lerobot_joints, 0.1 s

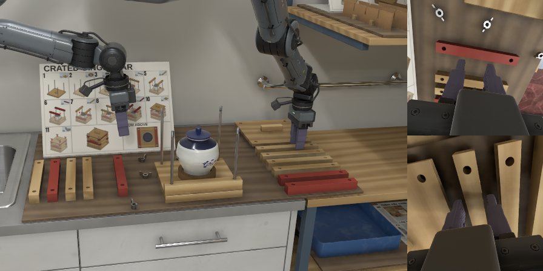R joints 36 -1 2 26 4 -63 45, 569 -250 45, -1 0 -100, -77 -64 0, 36. L joints -34 38 -40 129 -4 -74 7, 128 139 160, 7 -8 -99, -76 -64 0, 31. Torso joints 772. Base. Camera -933 -631 680, 83 40 -38, 45 -89 4
{"right_j1.pos": 36.2, "right_j2.pos": -0.6, "right_j3.pos": 2.3, "right_j4.pos": 26.2, "right_j5.pos": 3.8, "right_j6.pos": -62.6, "right_j7.pos": 45.4, "right_grip.pos": 38, "left_j1.pos": -33.7, "left_j2.pos": 37.7, "left_j3.pos": -40.5, "left_j4.pos": 129.4, "left_j5.pos": -3.9, "left_j6.pos": -74.5, "left_j7.pos": 7.1, "left_grip.pos": 33, "t1.pos": 771.5, "forward.pos": 0.0, "left.pos": 0.0, "turn_left.pos": 0.0}

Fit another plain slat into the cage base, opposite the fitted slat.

{"right_j1.pos": 38.3, "right_j2.pos": -0.4, "right_j3.pos": 2.6, "right_j4.pos": 20.9, "right_j5.pos": 3.0, "right_j6.pos": -59.1, "right_j7.pos": 45.4, "right_grip.pos": 0, "left_j1.pos": -33.8, "left_j2.pos": 37.7, "left_j3.pos": -40.4, "left_j4.pos": 129.4, "left_j5.pos": -4.0, "left_j6.pos": -74.5, "left_j7.pos": 7.1, "left_grip.pos": 33, "t1.pos": 771.5, "forward.pos": 0.0, "left.pos": -0.1, "turn_left.pos": 0.0}
